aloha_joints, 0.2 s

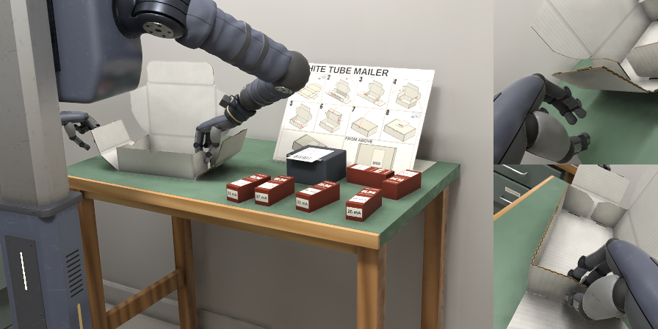R joints 56 31 -84 75 113 -52 -57, 471 -49 844, -27 14 -95, 12 99 12, 0, tips 14 40 124, 23 51 124, 1 53 126, -10 43 56, -22 42 50. L joints -15 42 4 96 100 -38 -68, 466 336 859, 37 -27 -89, -72 53 -46, 18, tips 15 -30 124, 23 -63 126, 6 -63 126, -10 -40 66, -21 -39 59. Torso joints 780. Base. Camera -1080 -984 1355, 85 44 -28, 45 -89 -4
[-0.265, 0.737, 0.076, 1.675, 1.745, -0.672, -1.192, 0.18, 0.015, -0.030, 0.124, 0.023, -0.063, 0.126, 0.006, -0.063, 0.126, -0.010, -0.040, 0.066, -0.021, -0.039, 0.059, 0.976, 0.548, -1.463, 1.311, 1.972, -0.914, -0.986, 0.00, 0.014, 0.040, 0.124, 0.023, 0.051, 0.124, 0.001, 0.053, 0.126, -0.010, 0.043, 0.056, -0.022, 0.042, 0.050, 0.780, 0.000, 0.000, 0.000]

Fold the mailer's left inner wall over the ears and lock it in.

[-0.259, 0.739, 0.071, 1.673, 1.741, -0.672, -1.185, 0.18, 0.015, -0.031, 0.125, 0.023, -0.063, 0.126, 0.006, -0.063, 0.126, -0.010, -0.040, 0.066, -0.021, -0.039, 0.060, 0.965, 0.536, -1.468, 1.281, 1.974, -0.919, -0.997, 0.00, 0.019, 0.066, 0.111, 0.021, 0.041, 0.119, 0.005, 0.038, 0.117, -0.011, 0.042, 0.056, -0.022, 0.042, 0.051, 0.780, 0.000, 0.000, 0.000]
